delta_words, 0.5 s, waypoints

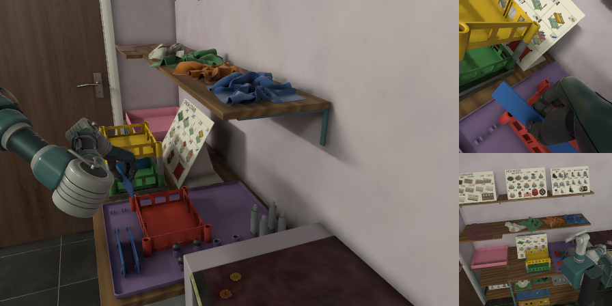R -344 529 1054, 2 100 8, 72 -7 69, 0, tips 15 38 124, 20 53 126, 4 51 125, -13 48 122, -28 48 110. Base. Camera 679, 0 38 92, 100 -1 0

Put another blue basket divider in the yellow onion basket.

R right 24 up 81 away 74 tipaway 8 ccw 31 tipright 3t501514495i499489495m501497498r500497499l500501500 B500500500
